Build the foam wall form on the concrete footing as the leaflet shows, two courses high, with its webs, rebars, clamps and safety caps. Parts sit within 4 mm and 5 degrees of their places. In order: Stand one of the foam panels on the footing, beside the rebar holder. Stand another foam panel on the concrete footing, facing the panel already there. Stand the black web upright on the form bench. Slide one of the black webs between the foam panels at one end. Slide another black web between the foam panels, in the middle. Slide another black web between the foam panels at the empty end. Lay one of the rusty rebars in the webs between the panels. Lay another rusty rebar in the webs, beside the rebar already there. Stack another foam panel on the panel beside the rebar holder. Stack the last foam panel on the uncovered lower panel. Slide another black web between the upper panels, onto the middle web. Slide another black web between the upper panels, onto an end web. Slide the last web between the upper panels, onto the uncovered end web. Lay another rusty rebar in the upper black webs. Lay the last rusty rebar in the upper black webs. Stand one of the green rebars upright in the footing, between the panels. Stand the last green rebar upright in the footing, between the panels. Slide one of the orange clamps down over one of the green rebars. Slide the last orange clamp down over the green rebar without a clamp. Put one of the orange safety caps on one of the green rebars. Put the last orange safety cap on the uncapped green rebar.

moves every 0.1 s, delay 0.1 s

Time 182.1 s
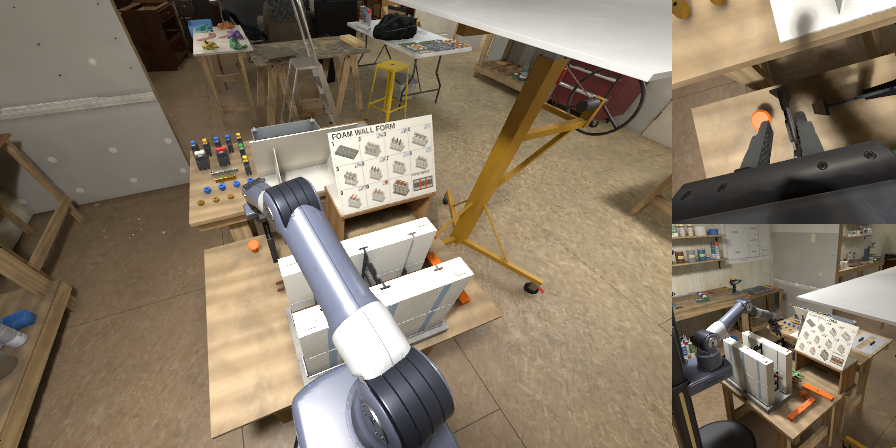C547 R432685430485591538592500538032e481588346 E480547

hold
hold
R502497497
R504496493500501500500
R505493488
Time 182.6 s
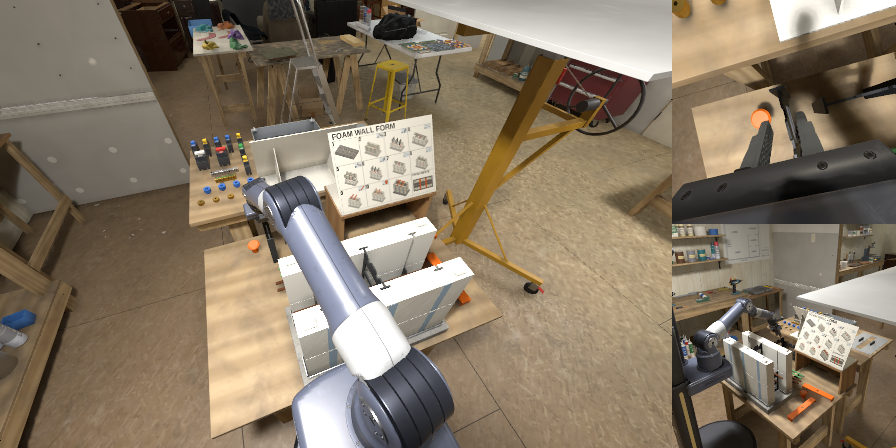C547 R432684429485591538592500538032e481587346 E480547

R506492486500501501500
R506493488
R504496492
R502497496
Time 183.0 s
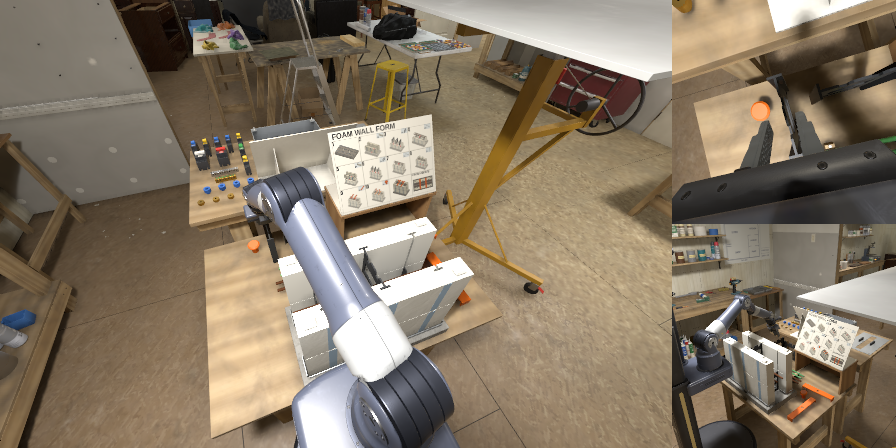C547 R434682424485591538593500537032e482580343 E480547

R501498498
hold
hold
R501501500
R501503501
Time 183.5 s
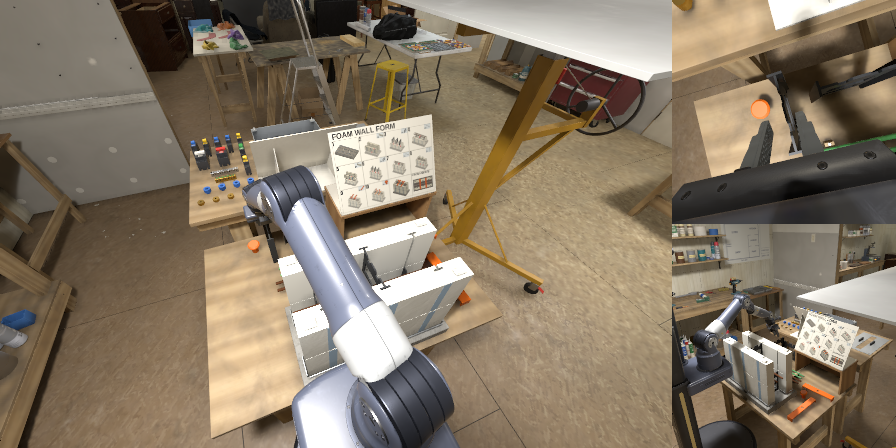C547 R434681423485591538593500537032e482579343 E480547

R501505501
R501508500
R500513500500499500500
R500516500
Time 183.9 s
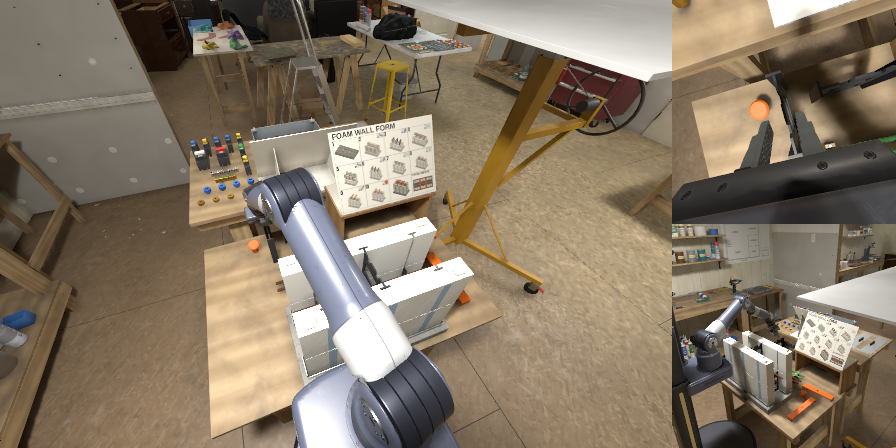C547 R434685424485591538593500537032e481582345 E480547

R500518502
R499520504
R498518506
R498515506
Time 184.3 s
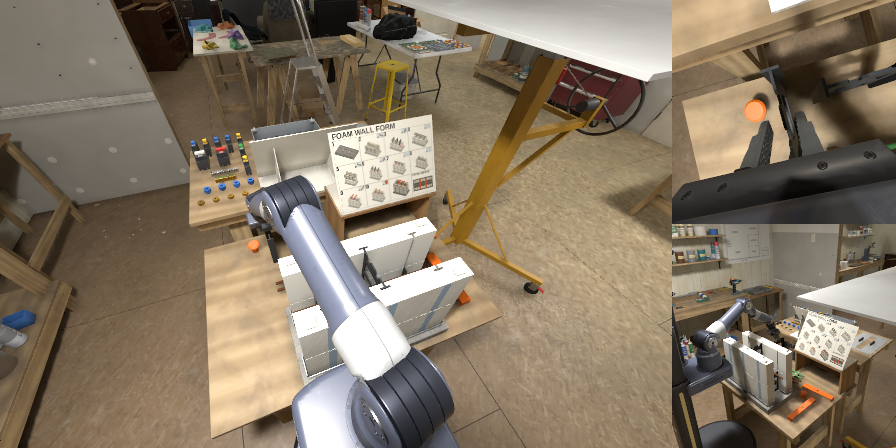C547 R433694425485591538593500538032e480590347 E480547

R499512505
R500510503
R500505502
R500502501500500500468
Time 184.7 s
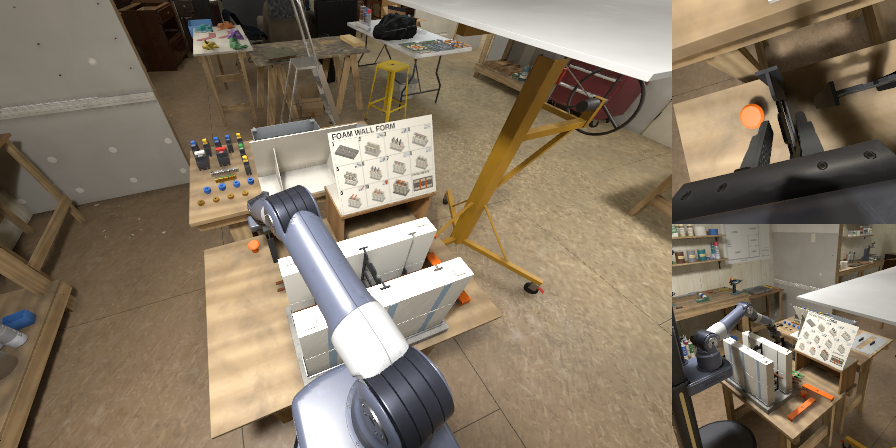C547 R433699427485591538593500538032e480595348 E480547

hold
R501500500
R501500500
hold
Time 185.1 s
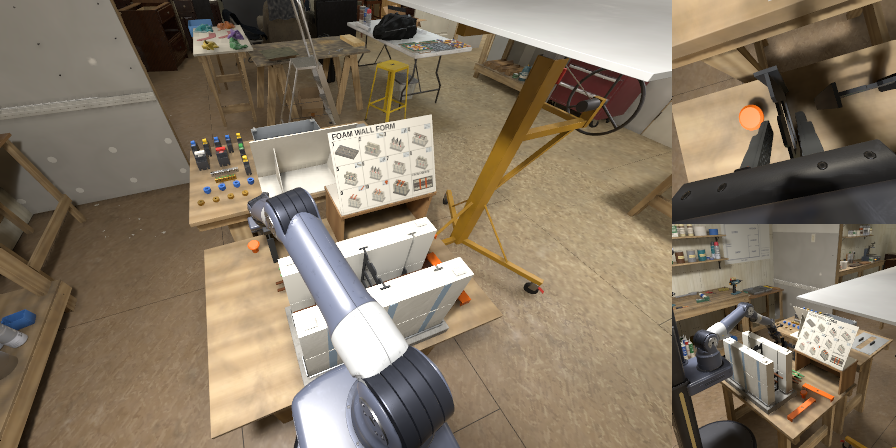C547 R432700428485591538593500538028e480596348 E480547

hold
hold
hold
hold
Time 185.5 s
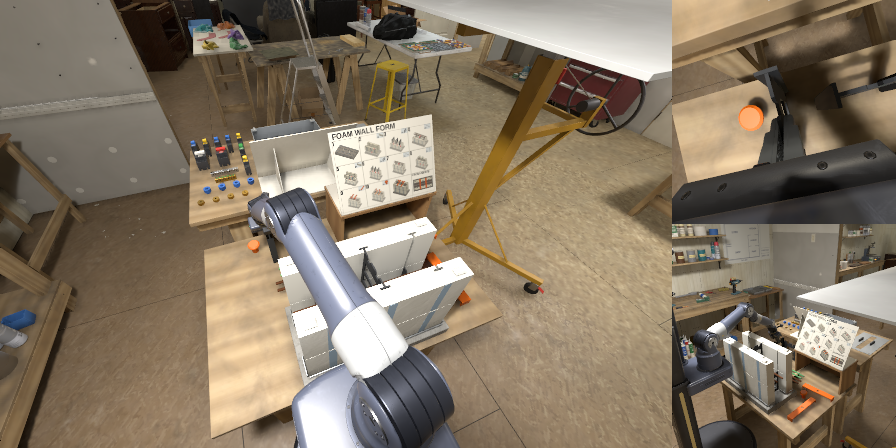C547 R432700428485591538593500538004e480596348 E480547

R501492499
R501484499
R501475500
R502469499
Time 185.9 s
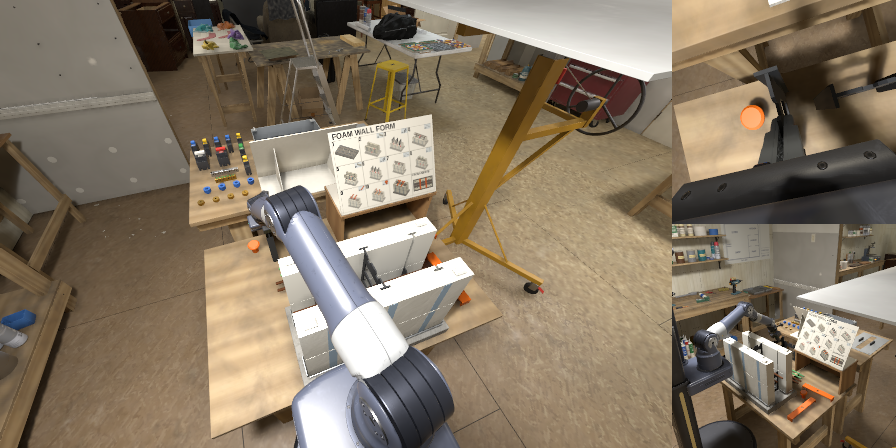C547 R433695428485591538593500538004e480592347 E480547

R503459498
R505451497
R508448496
R511448495
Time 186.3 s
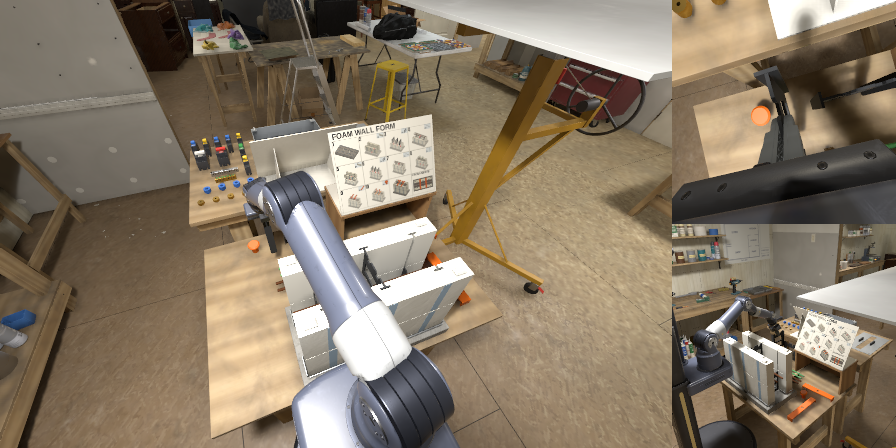C547 R434677427485591538593500538004e484577343 E480547

R514449493
R517449491
R521451489
R524452488
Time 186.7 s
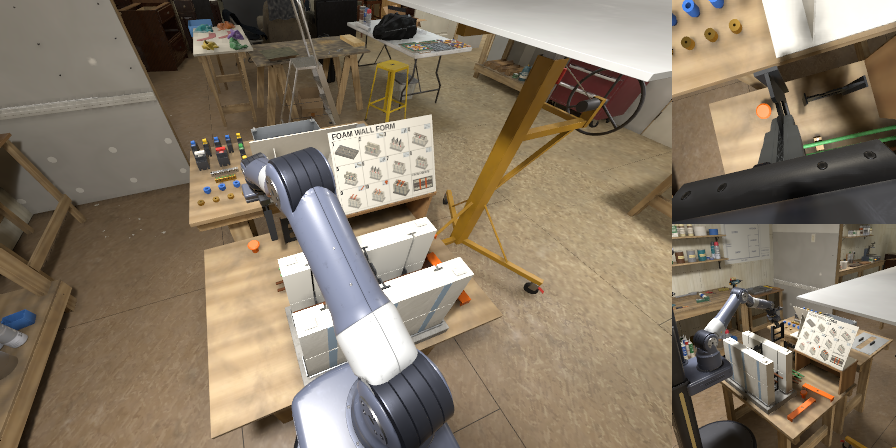C547 R439658425484591538593500538004e488566338 E480547

R527455486
R530458485
R534460483500501500500
R536464482
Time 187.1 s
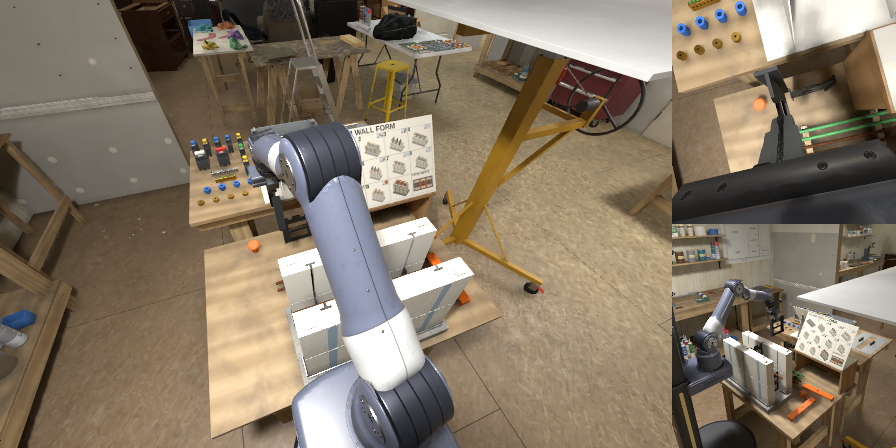C547 R452635418484591538593500538004e500547326 E480547

R538466480
R540469480
R541473479
R543476478
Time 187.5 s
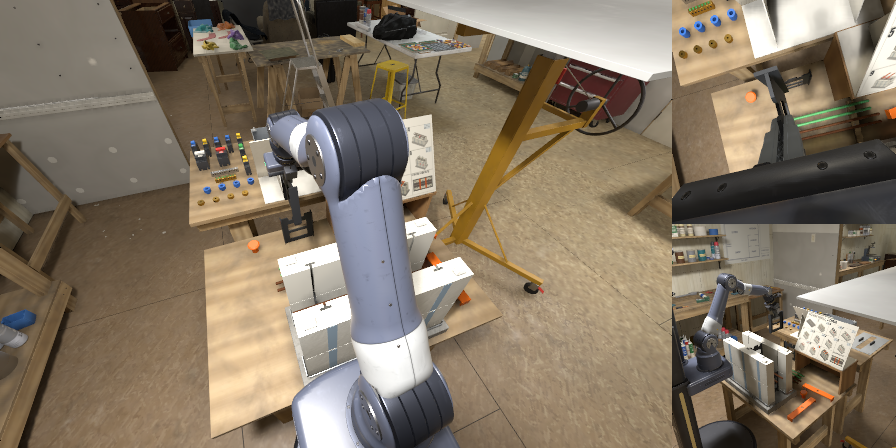C547 R469621410484591538593500537004e511536313 E480547

R544478477
R545480477
R546483477499501499500
R547485476
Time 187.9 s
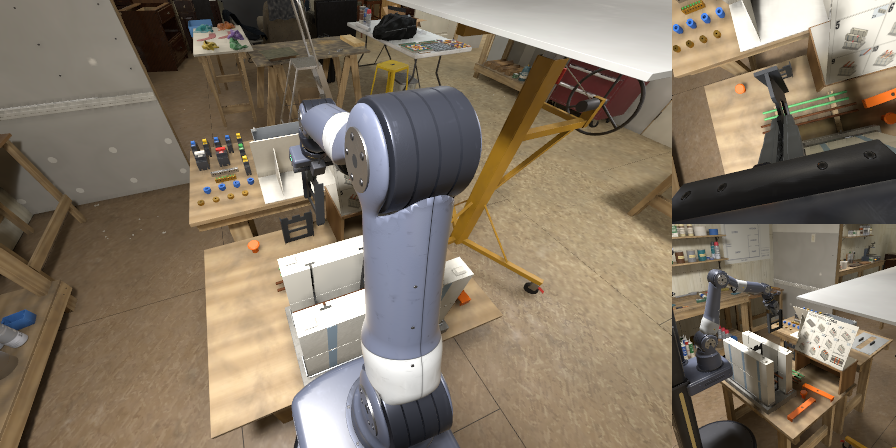C547 R488612400485591538593500537004e521530300 E480547

R546486476
R546487477
R547488476500501500500
R547489476
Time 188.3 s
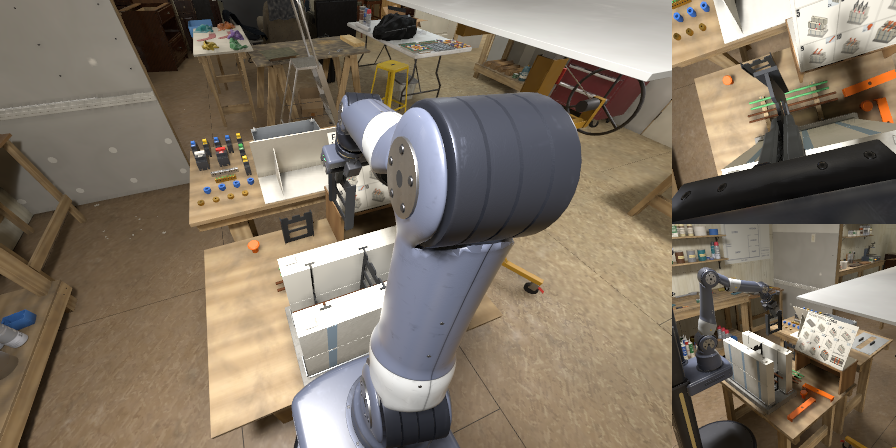C547 R509606390485591538593500536004e527527286 E480547

R548490476
R547491476
R548492476
R547494477
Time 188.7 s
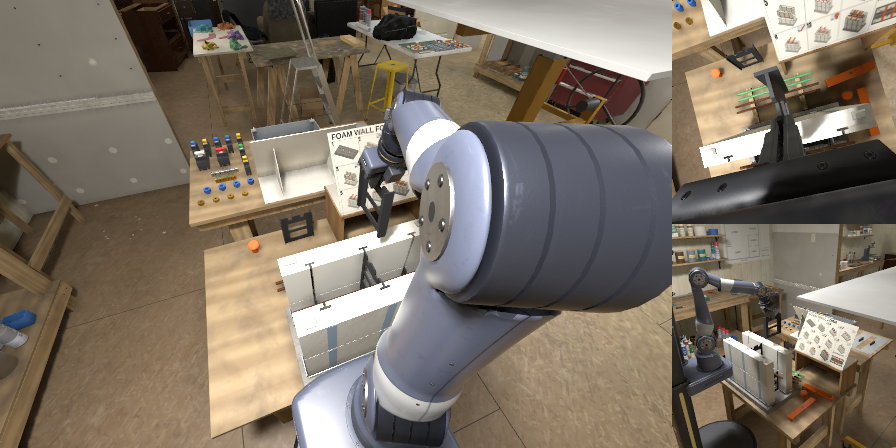C547 R529602380485591538593501536004e528526276 E480547

R548497476
R547500477
R543505479
R538511482
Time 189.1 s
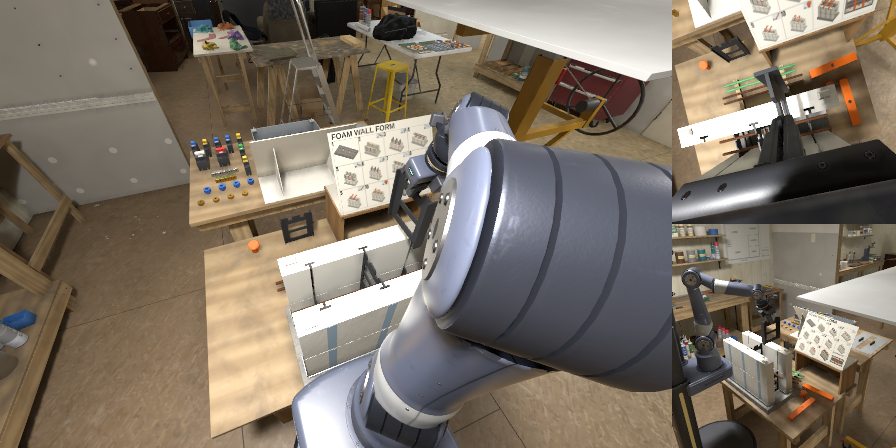C547 R550601370485591538593501536004e527526272 E480547

R527517487
R517521492
R508518497
R503513499
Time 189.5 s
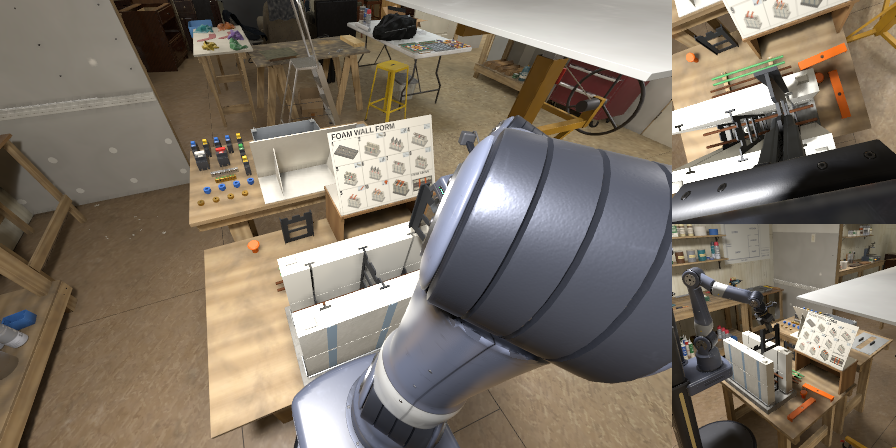C547 R560609365485591538593500536004e528526275 E480547

R500506500
hold
R500500500
hold
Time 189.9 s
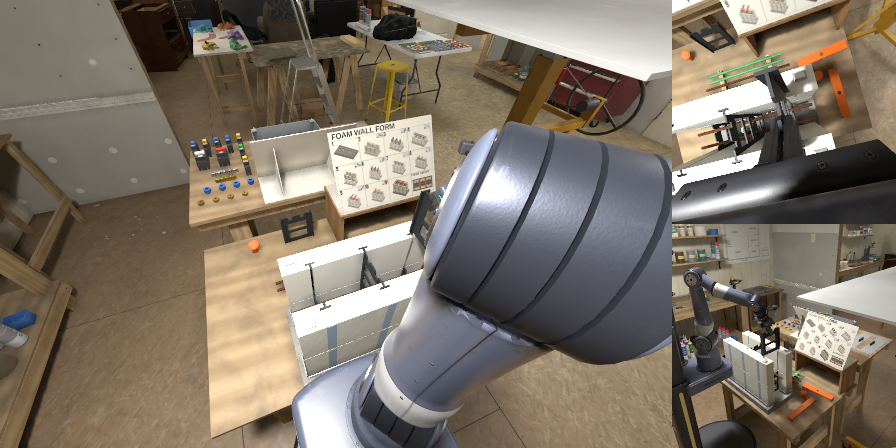C547 R561611365485591538593500536004e528526275 E480547

hold
hold
R499500501
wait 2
R500500500
hold
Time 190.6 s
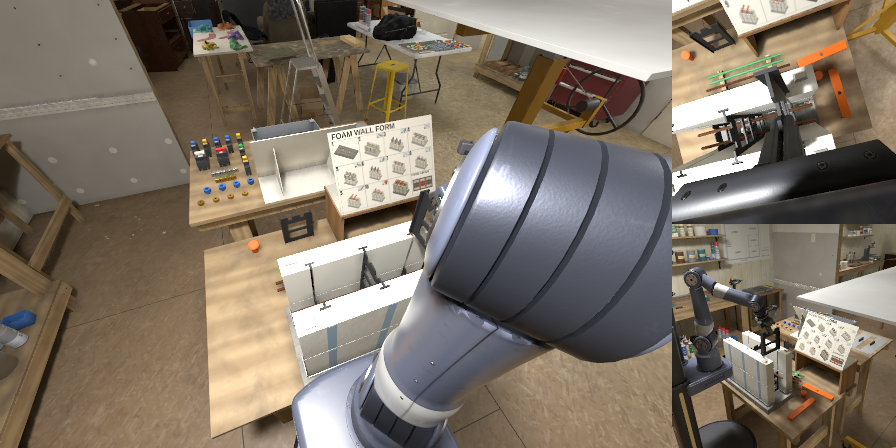C547 R560612365485591538593500536004e528526276 E480547

hold
R500500500
R500501500
R500503501501500500500
R500504502502499500500
R499504502
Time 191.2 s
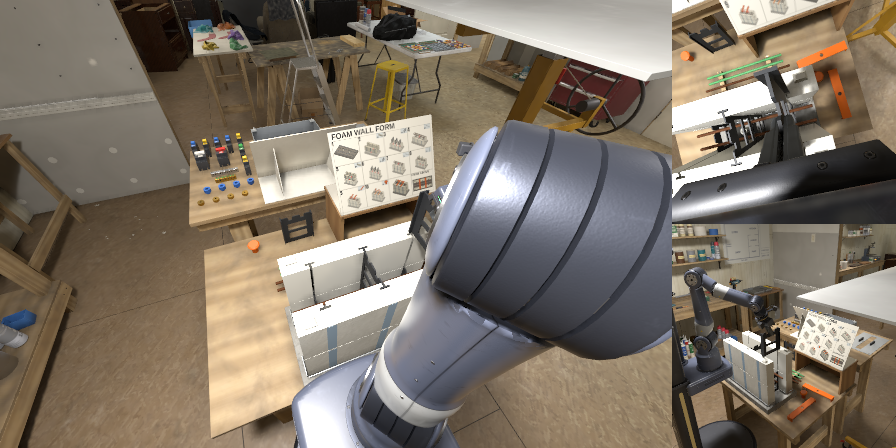C547 R560613365485591539593500536004e529526276 E480547

R500504502
R500505501
R500506500501499500500
R500499500500500500500
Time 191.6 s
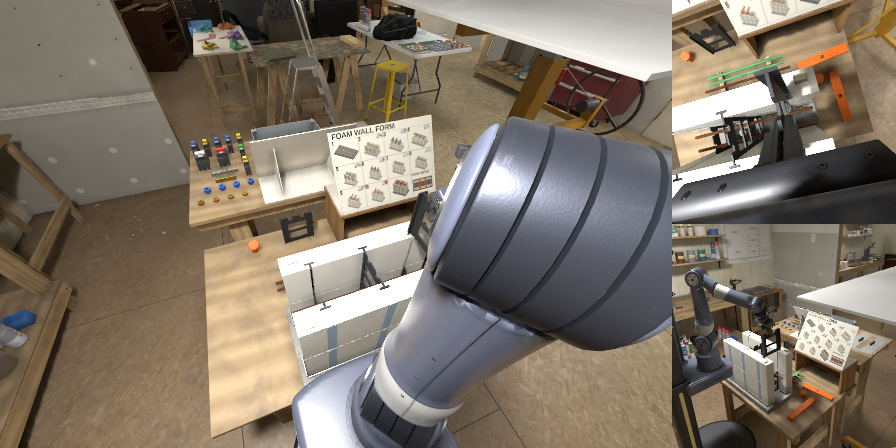C547 R560614366485590540593499537004e529526277 E480547

R500498500
hold
hold
hold
hold
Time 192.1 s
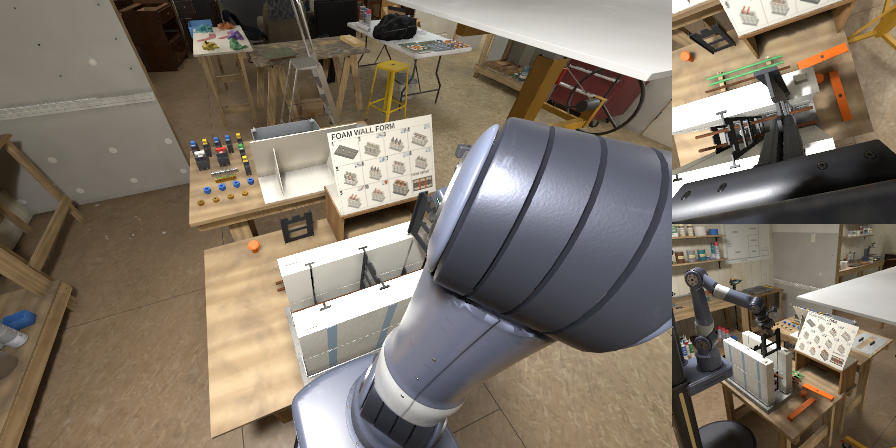C547 R560614366485591539593500536004e529526277 E480547

R500498500
R500497500
R500496500
R500496500
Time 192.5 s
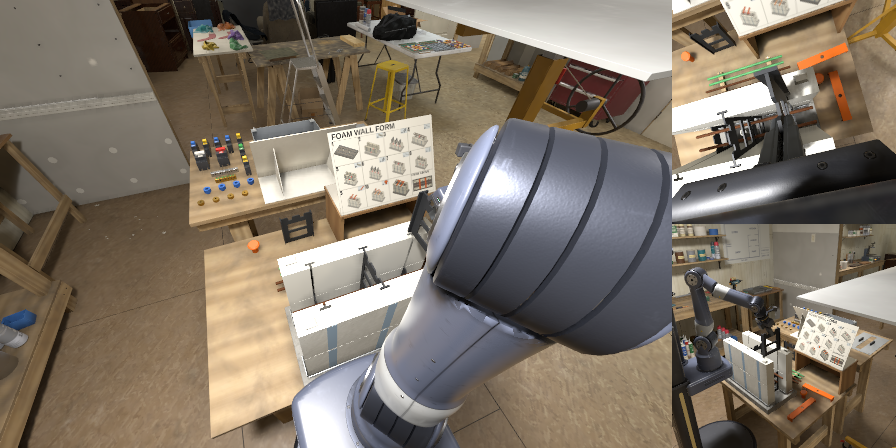C547 R560613366485591539593500536004e529526276 E480547

hold
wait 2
R500500500
R500501500501499500500
R500503501
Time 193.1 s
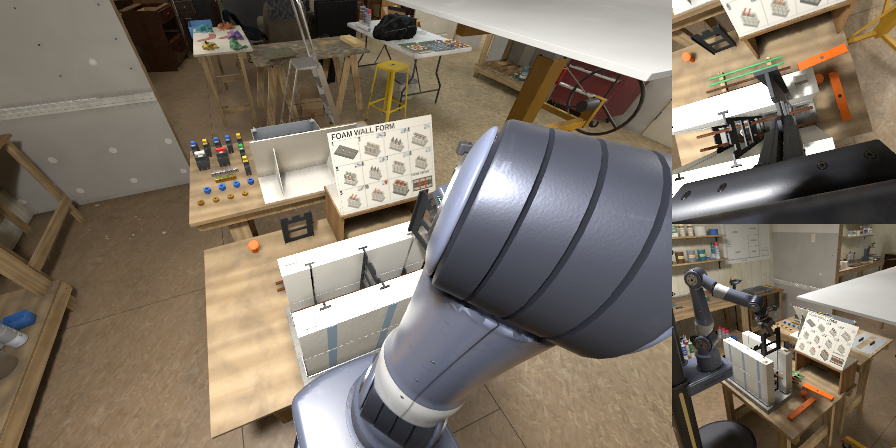C547 R560612366485591540593499537004e529526276 E480547

R501504501500499500500
R500505500
R500506500
R500500500
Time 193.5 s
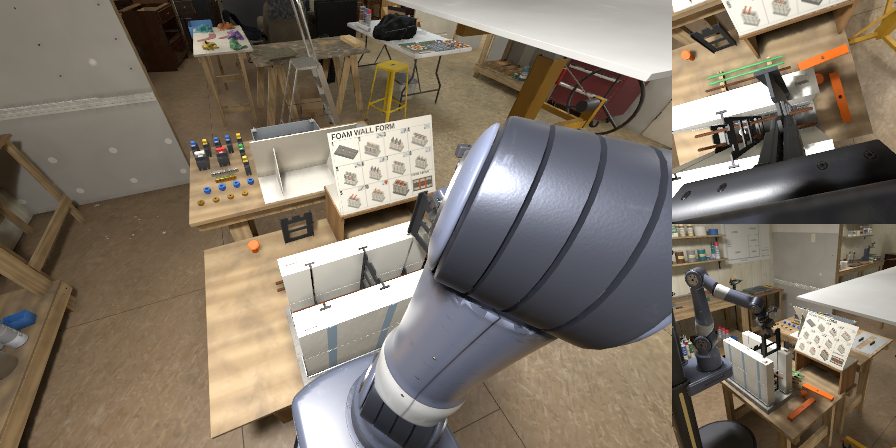C547 R560614366485591539593499538004e529526277 E480547

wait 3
R500499500
hold
hold
R500499500
R500497500
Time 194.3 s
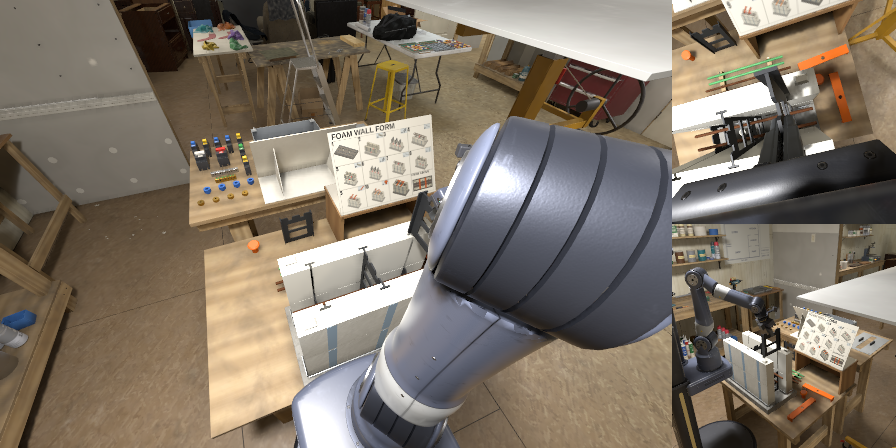C547 R560614366484591539593499538004e529526277 E480547

R500496500
R500496500
hold
hold
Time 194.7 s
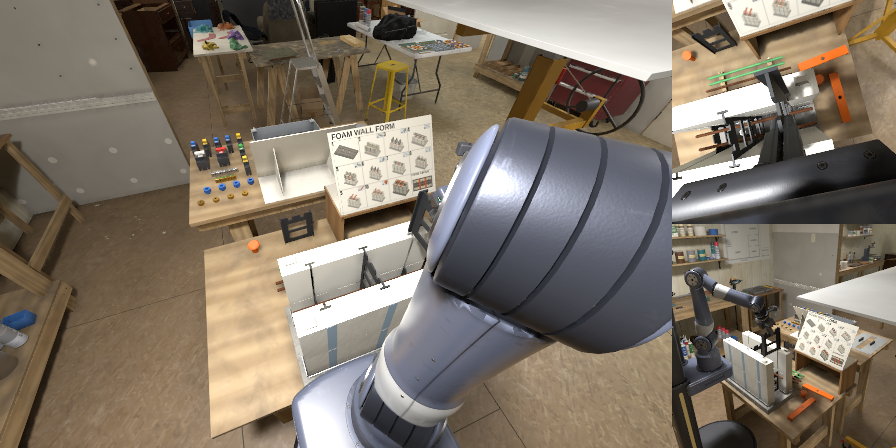C547 R560612366485591540593499538004e529526276 E480547

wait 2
R500501500501500501500
R500503500
R500504500
R500505500
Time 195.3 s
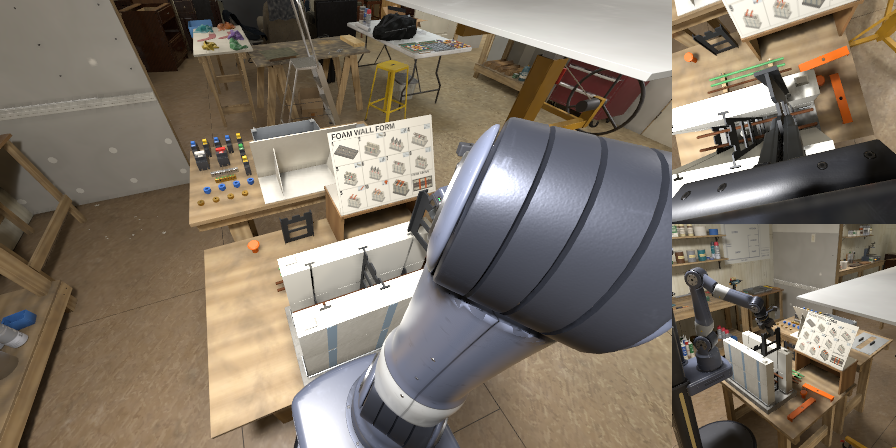C547 R560613366484590540593500538004e529526277 E480547

R500505499
R500500500
R500499500
hold
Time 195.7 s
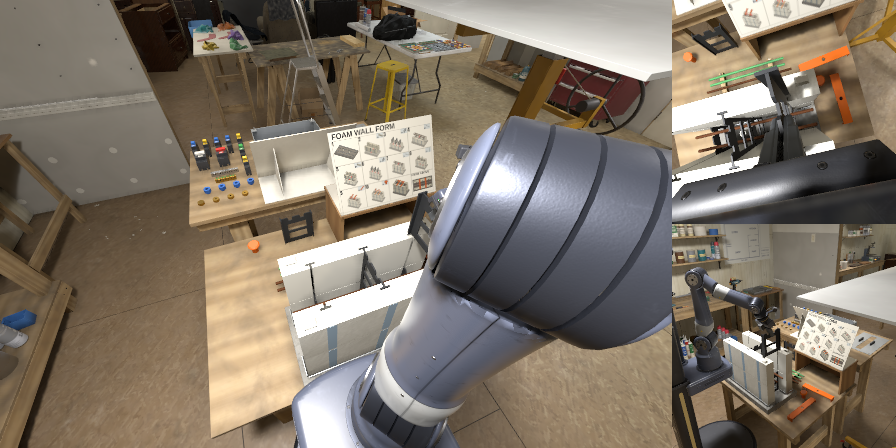C547 R560614366484590540593500538004e529526277 E480547

hold
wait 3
R500498499
R500497499
R500496500
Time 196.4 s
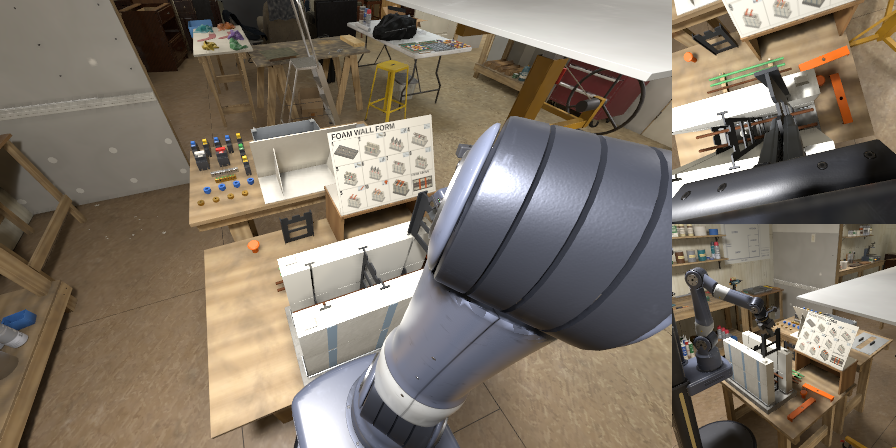C547 R560613366484590540593500538004e529526276 E480547

R500496500
hold
hold
hold
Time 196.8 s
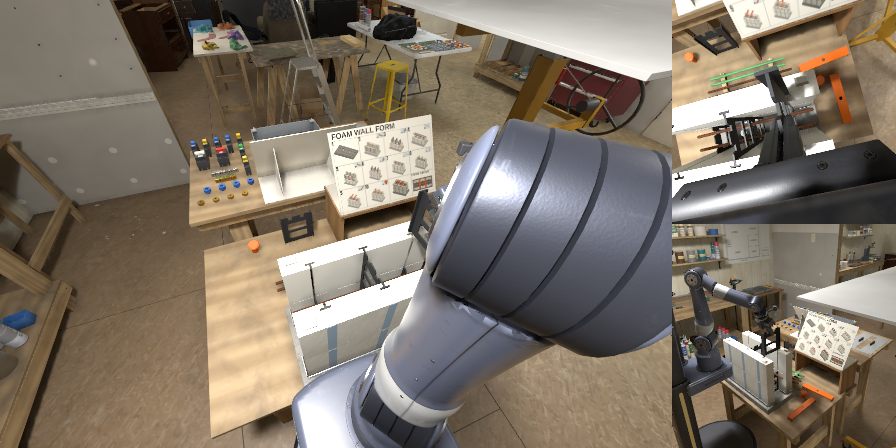C547 R560612366484590540593500538004e529526276 E480547

R501500500501500500500
R501502500
R500503500501501501500
R500504500501501501500
R500505500501501500500
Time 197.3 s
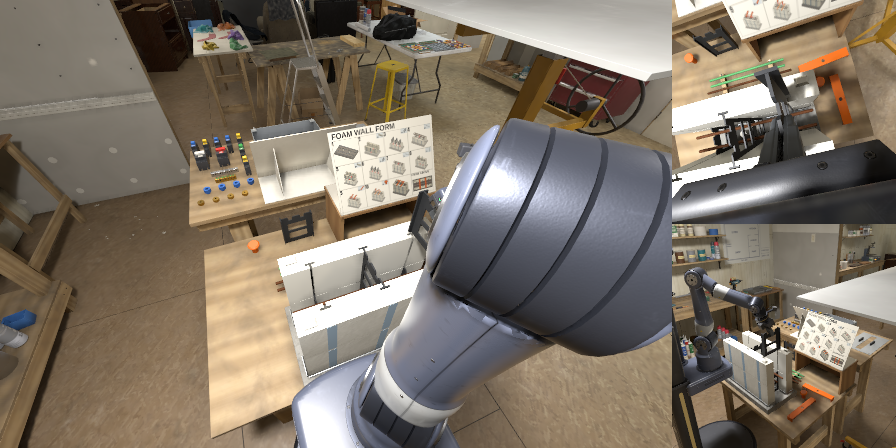C547 R560613366483589542593500537004e529526276 E480547

R500505500
R500506500
R500499500
hold
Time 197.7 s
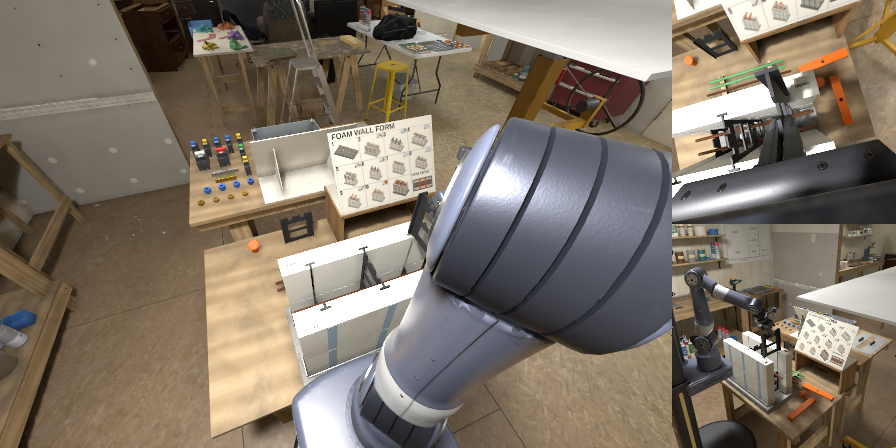C547 R560614366484589543593500537004e529526276 E480547

hold
hold
hold
hold
R500498500
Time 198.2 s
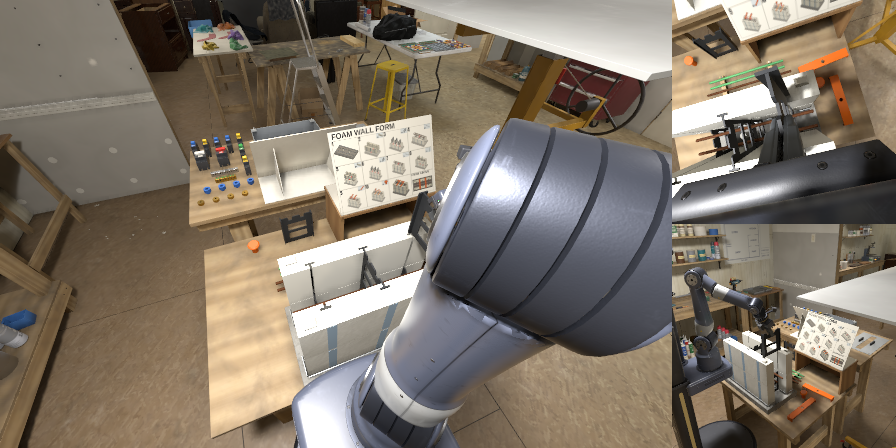C547 R560614366484589543593500537004e529526276 E480547

R500497500
R500496500
R500496500
hold
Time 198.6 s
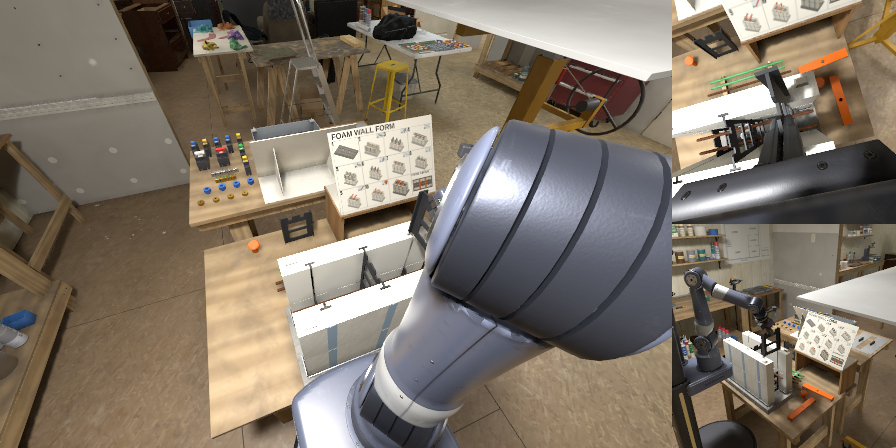C547 R560612366484589542593499537004e528526276 E480547

hold
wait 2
R500500499500499501500
R500502498
R501504498
